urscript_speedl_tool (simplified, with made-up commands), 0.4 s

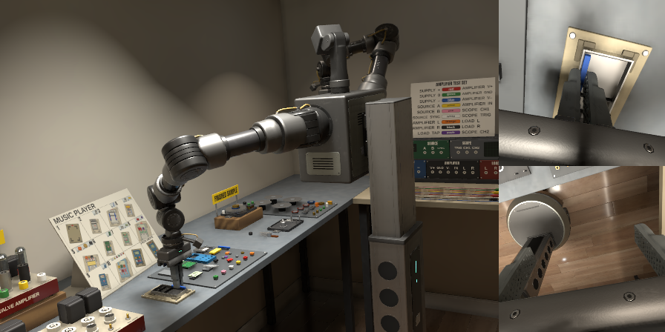R 340 187 2249, 0 100 0, 55 0 84, 110. L -276 595 1497, 0 100 0, -51 0 -86, 5. Base. Camera 623, -2 16 99, 100 9 0

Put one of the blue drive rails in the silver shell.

right: speedl(in_tool([0.000, 0.000, 0.000, 0.00, 0.00, 0.00]), a=5)
right: rq_move(0)
left: speedl(in_tool([0.000, 0.000, 0.003, 0.00, 0.00, 0.00]), a=5)
left: rq_move(239)
set_base([0.000, 0.000, 0.000])
